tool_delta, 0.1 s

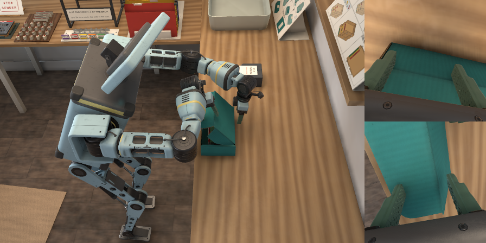R 39 1294 1171, 37 93 -2, 93 -37 -5, 60. L 189 1418 1277, -13 99 1, -6 1 -100, 80. Base. Camera 2265, -5 75 66, 100 7 0

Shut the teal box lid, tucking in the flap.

R500500501500500500500 L492503517499501500500
